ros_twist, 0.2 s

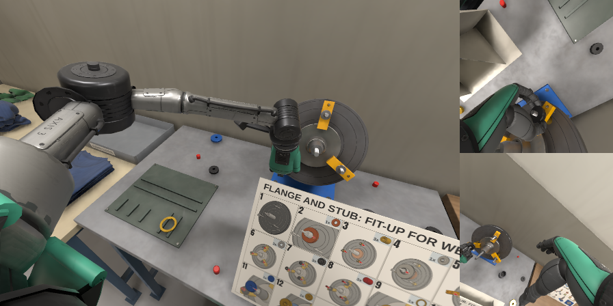R 473 -151 594, 0 0 -100, 100 0 0, 96, tips 15 -12 123, 21 106 124, 4 106 125, -13 107 122, -28 104 102. L 556 92 178, 87 1 -50, 49 9 86, 31, tips 17 -24 124, 23 -69 125, 6 -71 125, -10 -40 60, -21 -40 55. Base. Head 26 39. Camera 88 37 569, 68 33 -65, 43 -90 -1

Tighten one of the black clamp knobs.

right_twist: {linear: {x: 0.000, y: 0.000, z: 0.000}, angular: {x: 0.00, y: 0.00, z: 0.00}}
right_gripper: {position: 0.096}
right_thumb: {thumb_x: 0.000, thumb_y: 0.000, thumb_z: 0.000}
right_index: {index_x: 0.000, index_y: 0.000, index_z: 0.000}
right_middle: {middle_x: 0.000, middle_y: 0.000, middle_z: 0.000}
right_ring: {ring_x: 0.000, ring_y: 0.000, ring_z: 0.000}
right_little: {little_x: 0.000, little_y: 0.000, little_z: 0.000}
left_twist: {linear: {x: 0.002, y: 0.000, z: 0.002}, angular: {x: 1.80, y: 0.01, z: -1.02}}
left_gripper: {position: 0.016}
left_thumb: {thumb_x: 0.000, thumb_y: 0.000, thumb_z: 0.000}
left_index: {index_x: 0.000, index_y: 0.000, index_z: 0.000}
left_middle: {middle_x: 0.000, middle_y: 0.000, middle_z: 0.000}
left_ring: {ring_x: 0.000, ring_y: 0.000, ring_z: -0.005}
left_little: {little_x: -0.001, little_y: -0.001, little_z: -0.006}
cmd_vel: {linear: {x: 0.000, y: 0.000}, angular: {z: 0.00}}
head: {pan: 0.00, tilt: 0.00}
